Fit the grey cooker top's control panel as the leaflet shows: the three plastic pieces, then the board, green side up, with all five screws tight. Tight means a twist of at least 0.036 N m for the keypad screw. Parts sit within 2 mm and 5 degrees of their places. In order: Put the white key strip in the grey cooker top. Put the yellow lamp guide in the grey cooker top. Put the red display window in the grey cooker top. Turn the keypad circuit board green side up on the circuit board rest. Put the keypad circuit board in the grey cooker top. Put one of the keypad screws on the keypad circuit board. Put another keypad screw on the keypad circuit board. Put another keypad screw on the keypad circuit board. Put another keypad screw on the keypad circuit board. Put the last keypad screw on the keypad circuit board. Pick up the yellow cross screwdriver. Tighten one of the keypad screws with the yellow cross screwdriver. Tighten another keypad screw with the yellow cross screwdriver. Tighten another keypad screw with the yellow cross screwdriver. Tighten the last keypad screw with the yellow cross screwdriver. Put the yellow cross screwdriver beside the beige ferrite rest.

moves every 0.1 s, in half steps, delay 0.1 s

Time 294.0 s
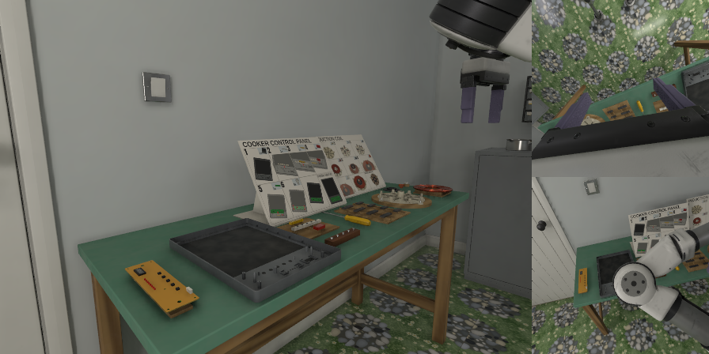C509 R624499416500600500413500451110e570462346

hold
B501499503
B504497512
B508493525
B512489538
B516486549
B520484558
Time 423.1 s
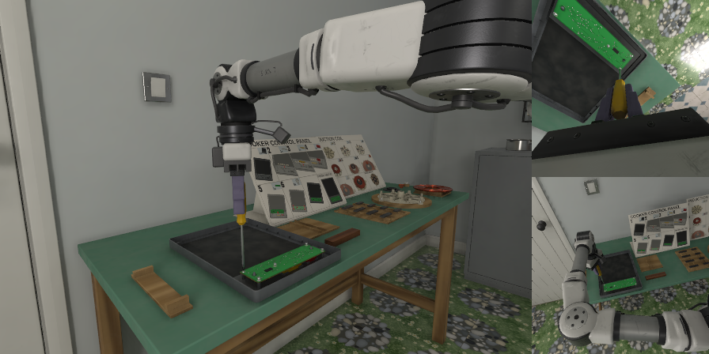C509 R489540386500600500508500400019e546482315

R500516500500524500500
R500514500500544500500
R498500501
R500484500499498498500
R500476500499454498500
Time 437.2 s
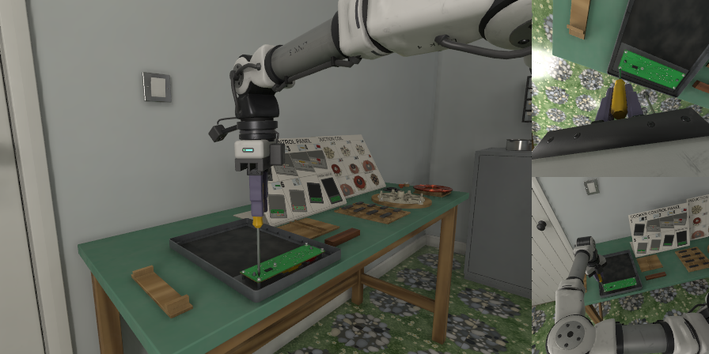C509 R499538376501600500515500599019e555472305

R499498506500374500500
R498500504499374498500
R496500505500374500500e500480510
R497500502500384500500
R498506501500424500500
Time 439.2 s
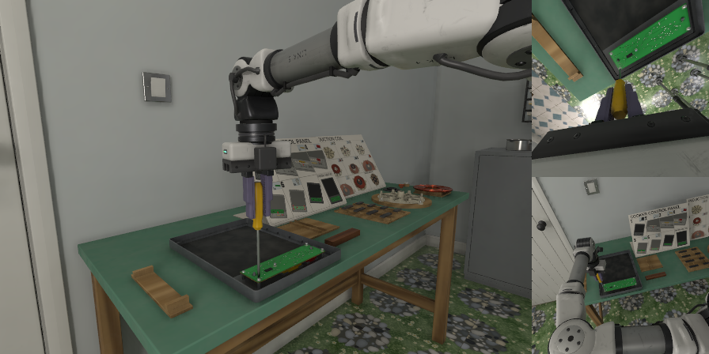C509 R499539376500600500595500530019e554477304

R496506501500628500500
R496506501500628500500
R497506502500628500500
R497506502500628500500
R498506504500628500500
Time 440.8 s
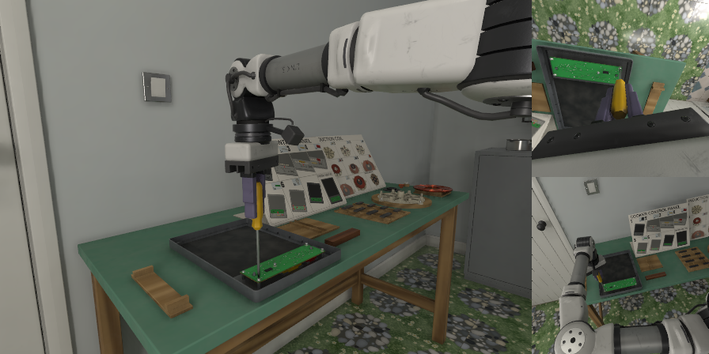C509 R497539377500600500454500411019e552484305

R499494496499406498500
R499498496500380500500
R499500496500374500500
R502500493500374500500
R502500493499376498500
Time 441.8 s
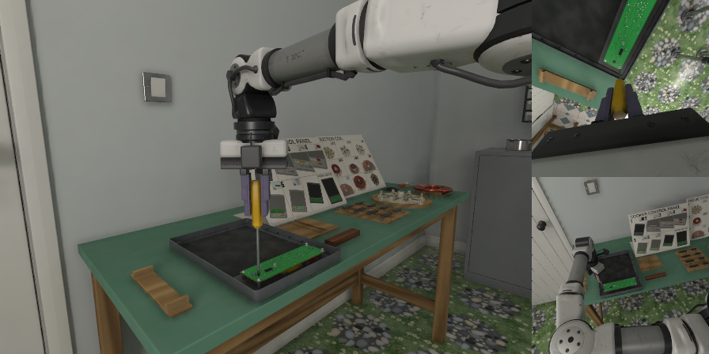C509 R498538375500600500600500496019e554478304

R507500502500374500500
R505500504502376499500
R502500503500376497500
R502500503499374498500
R501500504499374498500e500480507
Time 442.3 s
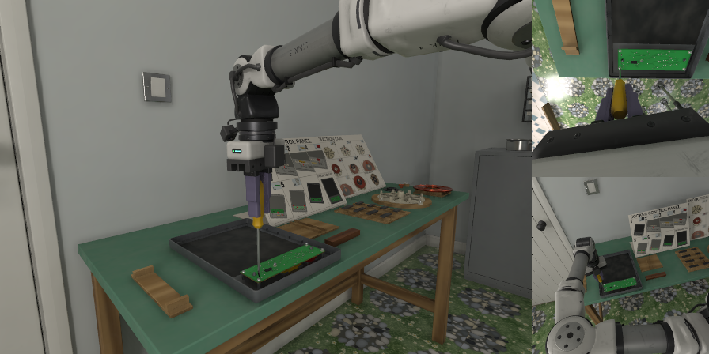C509 R499539376501600500547500588019e555473304

R502498506500374500500
R499500506500374500500
R499500506497374500500
R496500505499374498500e499478513
R495498504500374500500
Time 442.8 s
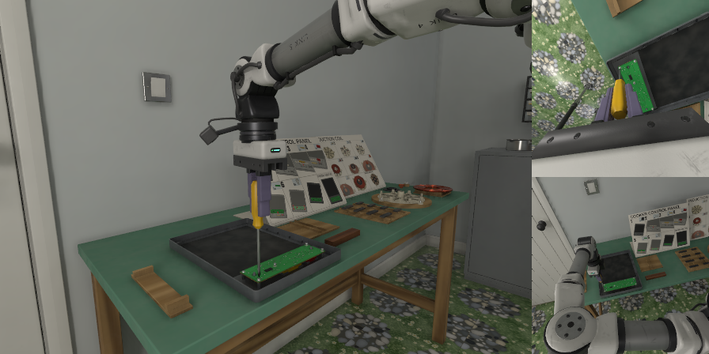C509 R499539377500600499441501581019e555466307

R497500502500384500500e498504501
R498504501500426500500
R500512500500478500500e495524494
R502508499500544500500e497522492
R503508498500594500500
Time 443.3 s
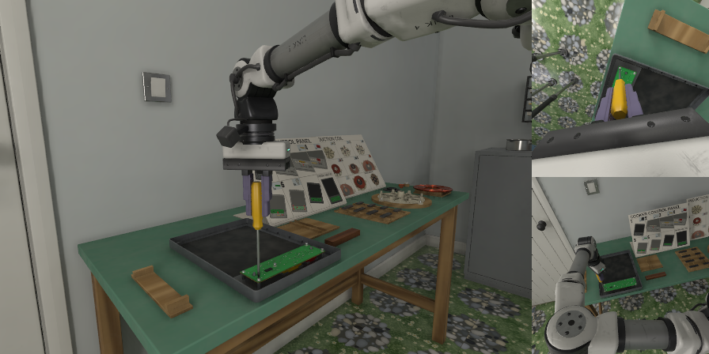C509 R499539378500600500405500531019e555466307

R502508496500620500500
R504508495500628500500
R502508493500628500500
R500508493500628500500
R500508493500628500500
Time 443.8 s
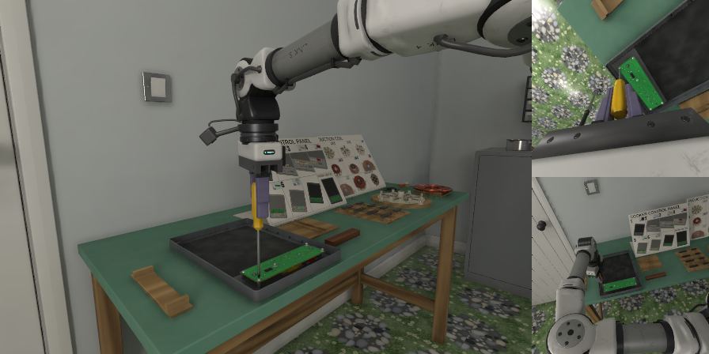C509 R500539377500600500480500598019e555472305

R498508494500628500500
R498508494500628500500e500506497
R496508495500628500500
R495508496500628500500
R495508496500628500500
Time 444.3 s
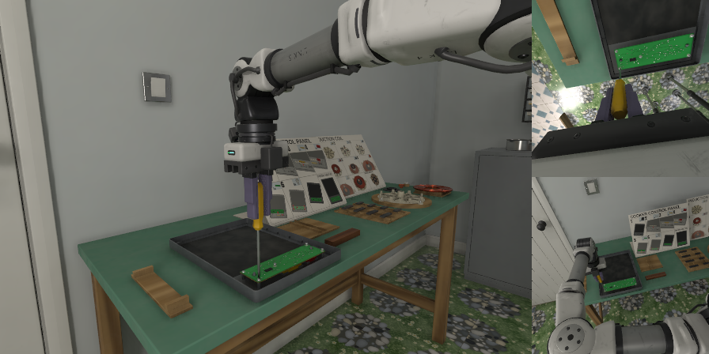C509 R499539376500600500580500560019e555475304

R494508499501628502500
R494508499501628502500
R494508502500628500500
R494508502500628500500
R495508504500628500500
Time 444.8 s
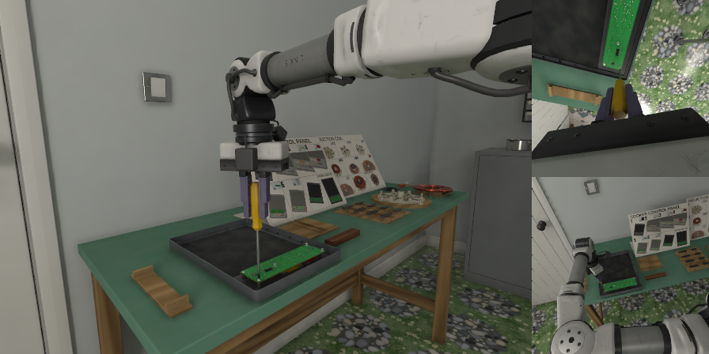C509 R498539376501600499589499454019e554480304

R497508502501628502500
R498508504501628502500
R499508506500628500500
R499508506500628500500
R501508504500620500500
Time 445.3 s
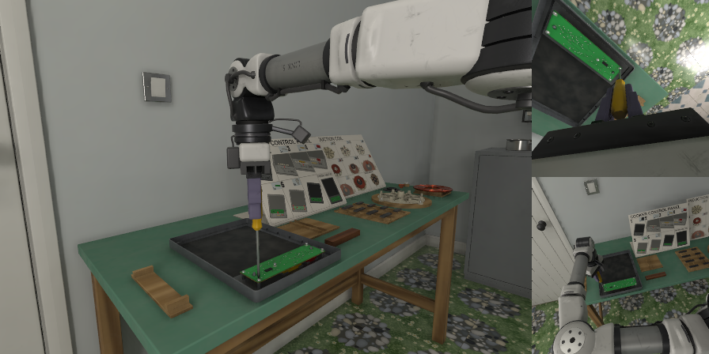C509 R497539377500600499498499400019e553483305

R501508502500578500500
R501508502500532500500
hold
hold
R500500500
R500494500500494500500
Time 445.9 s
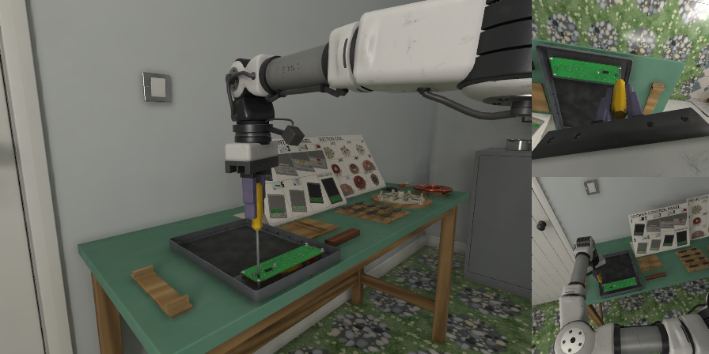C509 R497539377500600500454500411019e552484305

R500492497500452500500
R499494496499406498500
R499498496499380498500
R499500496500376500500
R502500493500374500500
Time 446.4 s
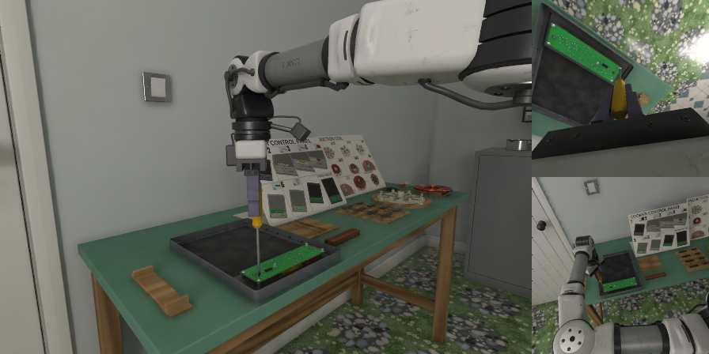C509 R497538377500600499508499400019e552482305

R504500495500374500500
R503500498500374500500
R503500498500376500500
R506500498502376499500e505492496
R504500499502374499500
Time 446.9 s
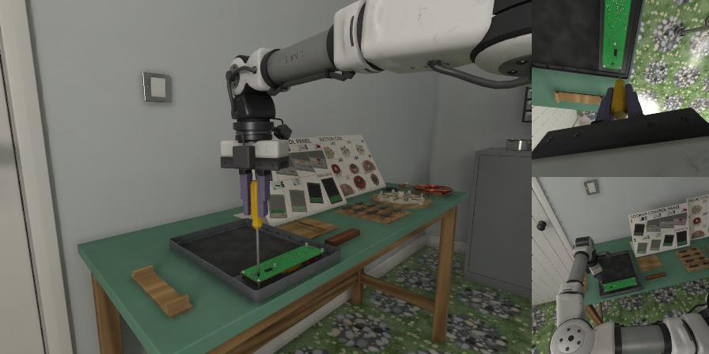C509 R498539376500600499593500463019e554478304

R506500501499374498500
R506500501499374498500
R505500504500374500500
R502500503500374500500
R501500504499374498500e502482503
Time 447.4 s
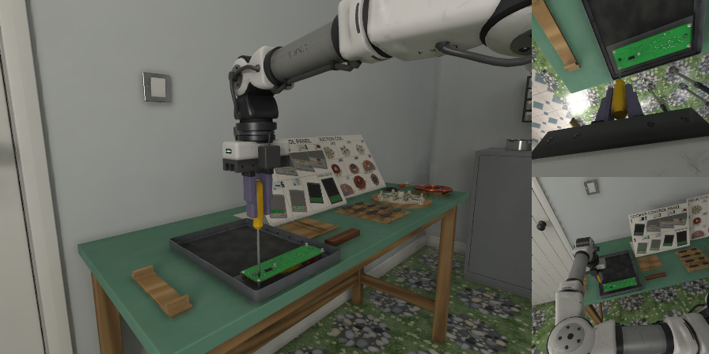C509 R499539376500600500573500568019e555473304

R502500506499374498500
R502500506500376500500
R499500506500376500500
R498498504500374500500
R496498505499374498500e499476513
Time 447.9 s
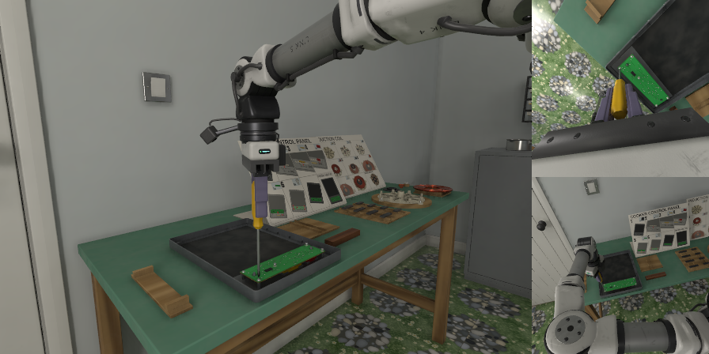C509 R499539377500600500471500596019e555467306

R498500504499374498500e498484511
R497502502499382498500e497506502
R497506500500424500500
R500510500500478500500
R502508499500544500500
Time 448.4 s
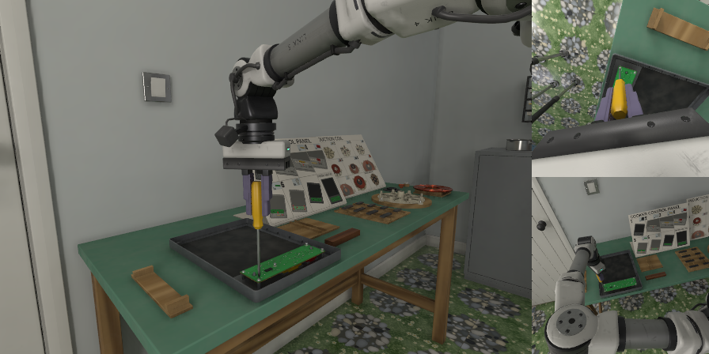C509 R499539378500600500404500528019e555466308

R503506498500596500500
R505506496500622500500
R504506495500628500500
R502506493500628500500
R501506494500628500500
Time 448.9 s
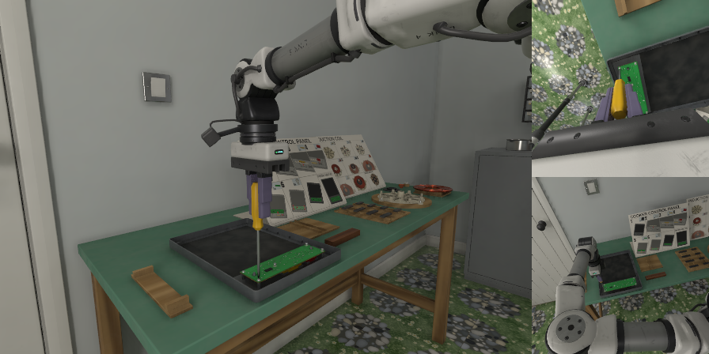C509 R499539377500600500449500586019e555470306

R500506493500628500500
R498506494500628500500
R496506495500628500500e499514496
R496506495500628500500
R495506496500628500500
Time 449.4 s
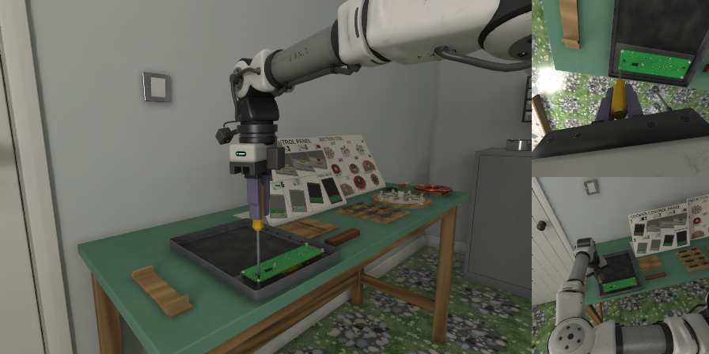C509 R499540376500600500556500583019e555475304

R495506496501626502500
R494506499501626502500
R496506501500628500500
R494506502500628500500
R496506501500628500500
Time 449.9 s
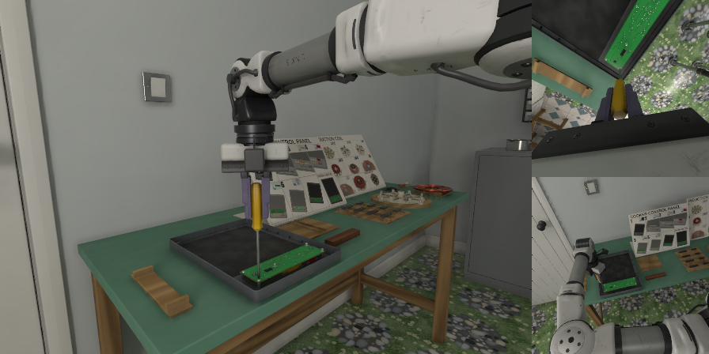C509 R498540376500600500599500486019e554479304

R497506502500628500500
R498506504500628500500
R498506504500628500500
R498506504500628500500
R501506504500628500500
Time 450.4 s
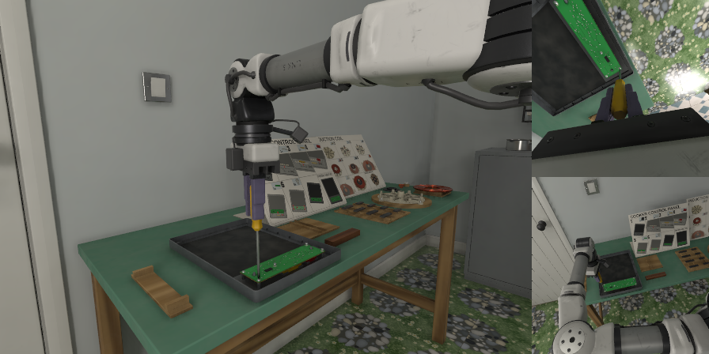C509 R497540376500600499531500405019e553482305

R501506504500620500500
R501506502500578500500
hold
R500506500500506500500
hold
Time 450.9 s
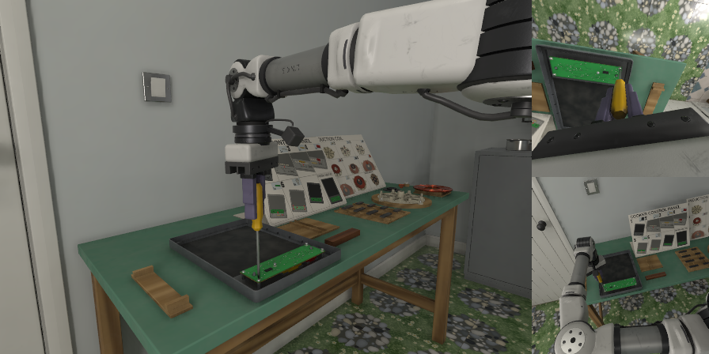C509 R497540377500600500454500411019e552484305

R500504500500502500500
R500498500500510500500
R500494500500508500500
R499492498500466500500
R498494497499416498500
R499498496499390498500
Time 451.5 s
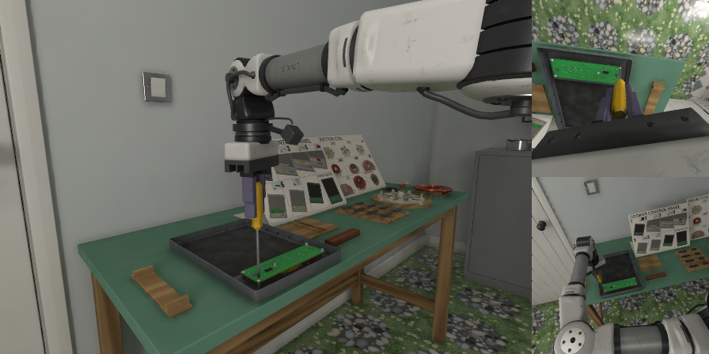C509 R497539377500600500459500409019e552484305

R499500496500386500500
R501500494500386500500
R502500496500386500500
R503500498500384500500
R503500498500384500500
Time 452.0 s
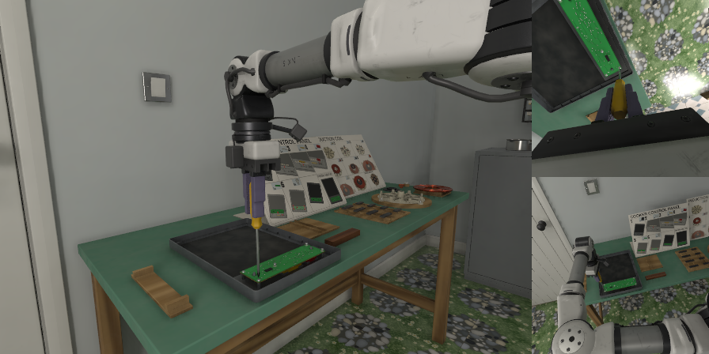C509 R497539376500600499554499416019e553480305

R505500496499384498500
R506502498500386497500
R506500501500386500500
R504500499500392500500e505490496
R503502500500430500500
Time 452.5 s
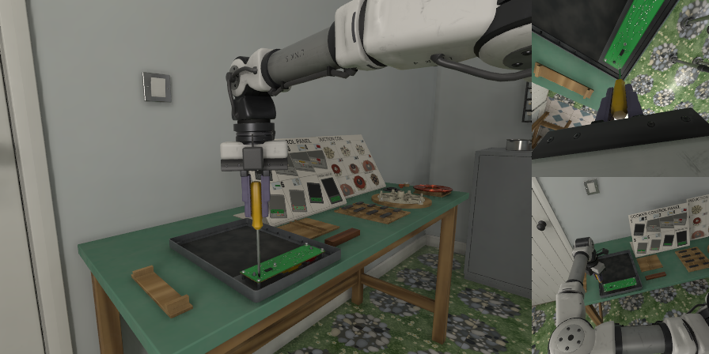C509 R498539376501600500600499503019e554476304

R500504500500472500500
R500506500
R500508500500506500500
R498506501500542500500
R497506500500582500500
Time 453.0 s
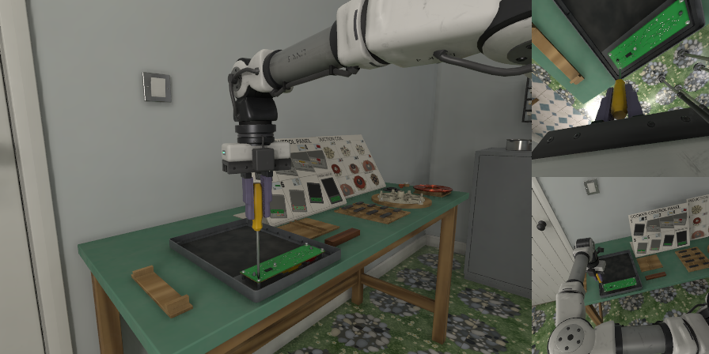C509 R499540376500600500594500533019e554476304

R496506501500604500500
R496508501500606500500
R496510501500604500500
R496512501500600500500
R497514502500592500500
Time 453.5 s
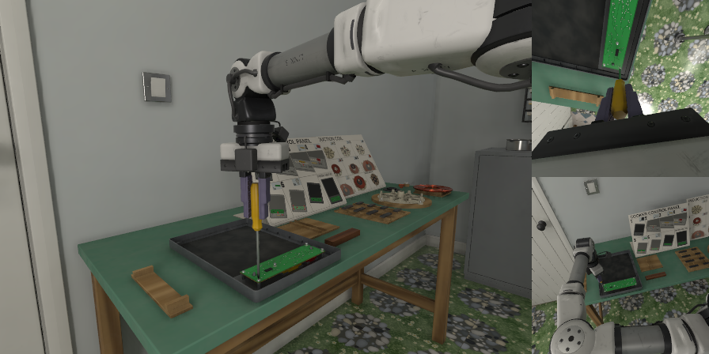C509 R498540376500600499588500453019e554479304

R497516502500584500500
R498516501500572500500
R498516501500560500500
R498516501500548500500
R498516501499538498500
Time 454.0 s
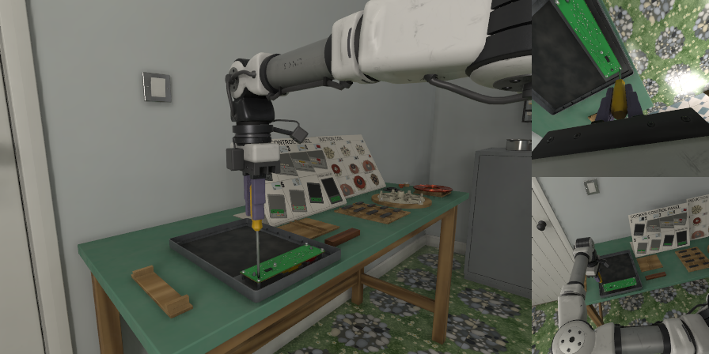C509 R497540376500600500538500408019e553481305

R500516500500532500500
R500516500500526500500
R500516500500522500500
R498516501499518498500
R500516500499512498500
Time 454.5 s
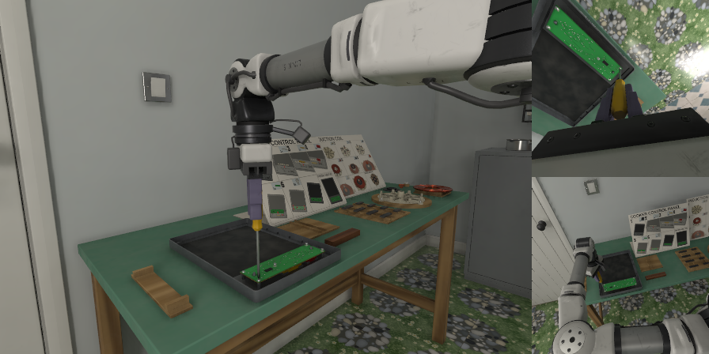C509 R497540377500600500513500401019e553482305

hold
hold
hold
R500516500500516500500
R500516500500530500500
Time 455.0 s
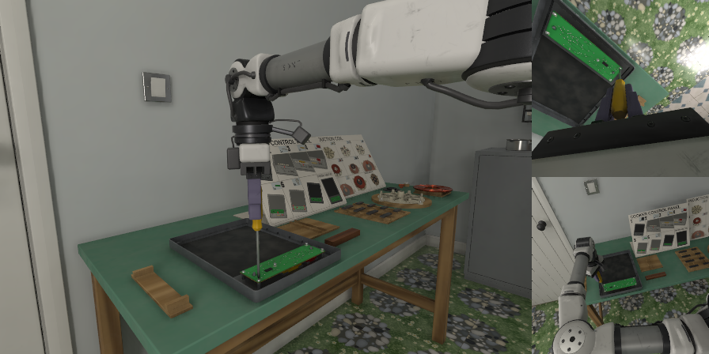C509 R497540377500600500508500400019e553482305

R500516500499524498500
R499518498499510498500
hold
hold
R500516500500524500500
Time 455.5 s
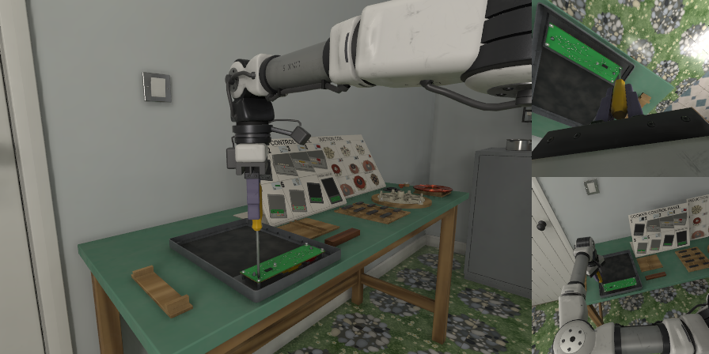C509 R497540377500600500494500400019e552482305

R500516500500548500500
R501518502500560500500
R501514502499554498500
R500500503
R500484500499498498500
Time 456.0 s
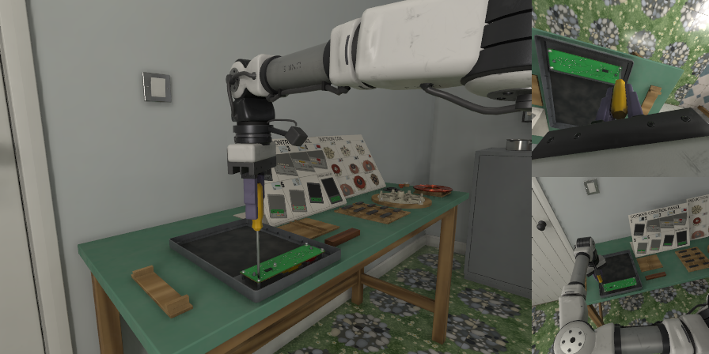C509 R497540377500600500460500408019e552483305

R499476498500454500500
R499478496500414500500
R500492497500390500500
R502500499499382498500
R504500502499378498500
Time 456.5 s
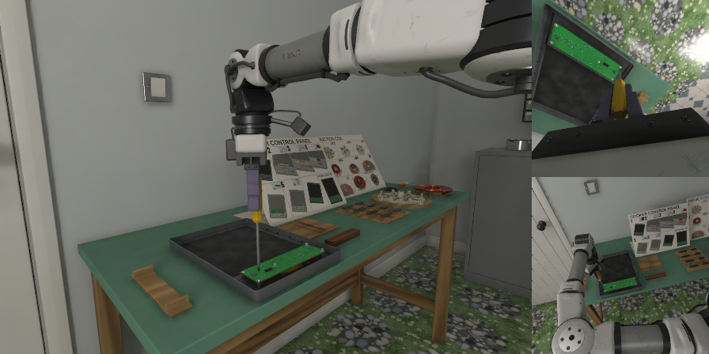C509 R497536377500600500507500400019e553479305

R505498504500378500500
R509500509500378500500
R510500510500378500500e503488500
R512500513500376500500
R512500516500376500500
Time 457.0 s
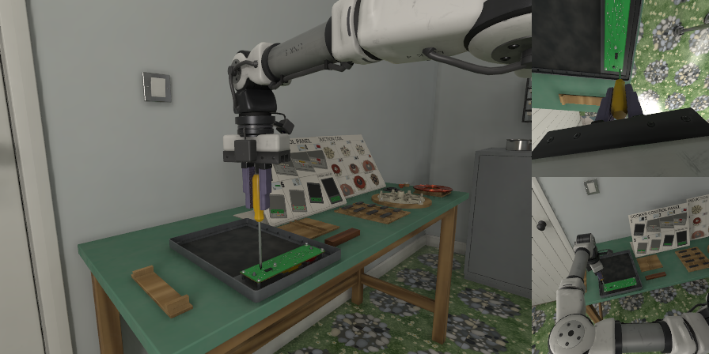C509 R499536378500600499592499460019e553475306

R513500518500378500500
R513500521500378500500
R514500522499378498500
R512500523500376500500
R510500525500376500500
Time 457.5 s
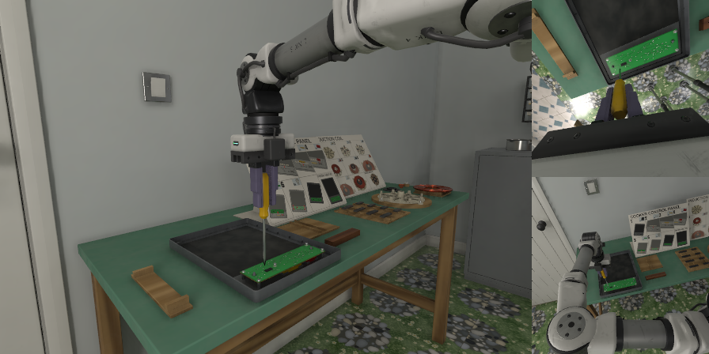C509 R502536383500600500578500563019e553469308

R510500525500378500500
R509500523500378500500e496482518
R506500522500376500500e489506513
R505500521500376500500e491506509
R504500519500378500500e492496513
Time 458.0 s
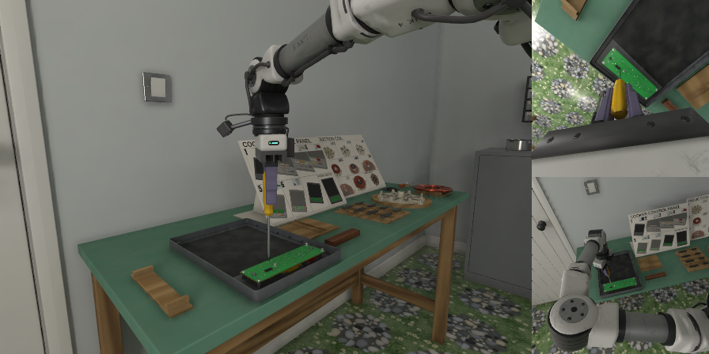C509 R505536389500600500479500598019e552464313

R502498516499378498500e493502510
R501498514499376498500e494500509
R499500508500376500500
R496500505500386500500
R498500504500426500500
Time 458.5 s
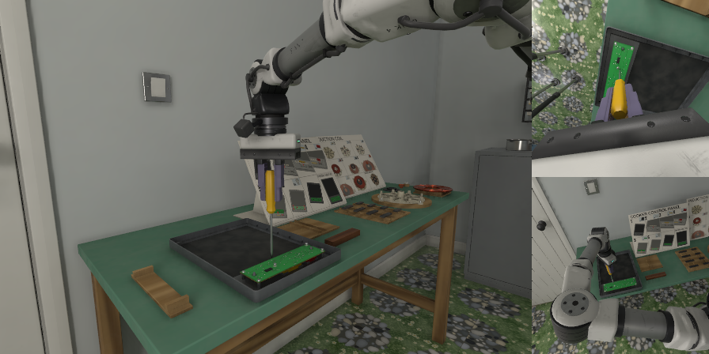C509 R505536393500600500403500526019e551463316

R498500501500470500500
R500500500
hold
R502500499
R506506495
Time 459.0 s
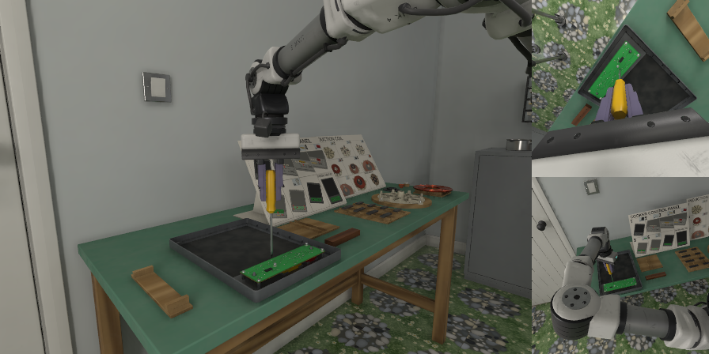C509 R505536393500600500400500493019e551460317

R510510493
R508512494
R503510498
R502510499
R500508500500506500500
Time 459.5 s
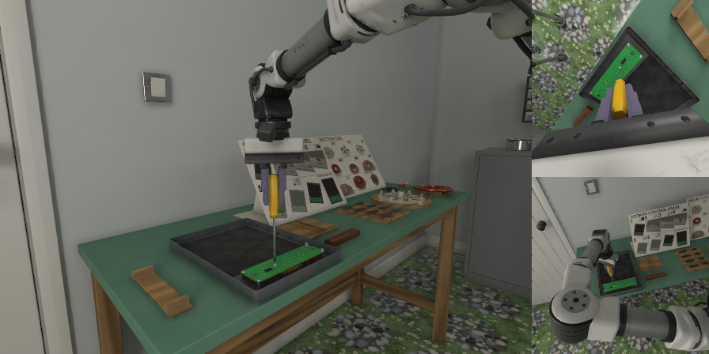C509 R506538392500600500400500493019e552461315

R503506500500546500500
R504508499500588500500
R505508496500612500500
R504508495502616499500
R504508495500618497500
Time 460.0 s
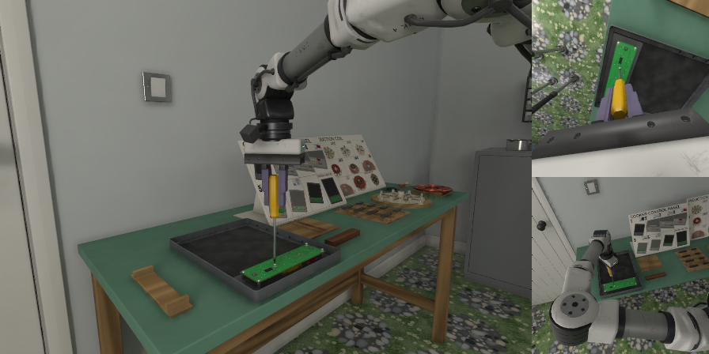C509 R507539392499600500410499543019e551464314

R504508495500618500500
R504508495500618500500
R501508494500618500500
R500508493499618498500
R498508494500618500500
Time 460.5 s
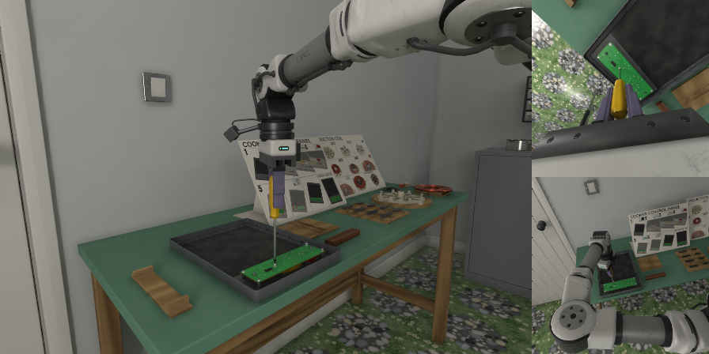C509 R508539391500600500491500600019e551471311

R498508494500618500500
R496508495500618500500
R496508495500618500500
R495508496500618500500
R495508496500618500500
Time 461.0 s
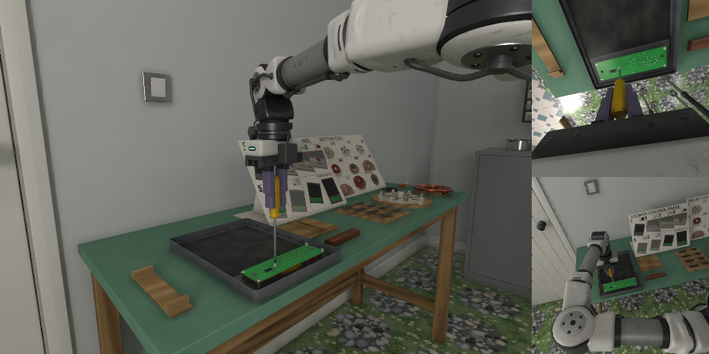C509 R507539390500600500582500558019e550476310

R493508498500618500500
R494508499500618500500
R494506502500618500500
R494506502501618502500
R497508502501618502500
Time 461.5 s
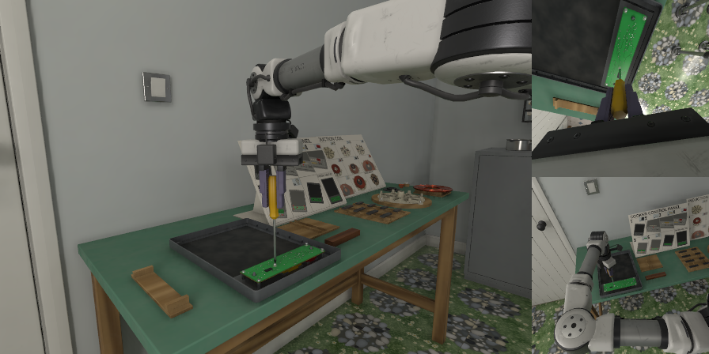C509 R506539390501600500591499459019e549480310

R497508502501618502500
R496508505500618500500
R499508506500618500500
R499508506500618500500
R501508504500618500500
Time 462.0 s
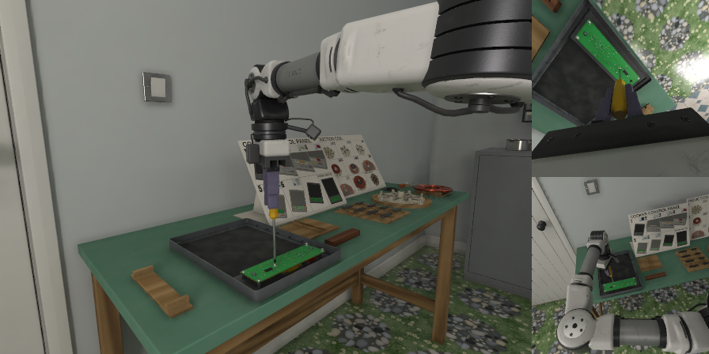C509 R505539391500600500511500401019e548483311

R501508504500610500500
R502506503500572500500
R501506502500530500500
hold
hold
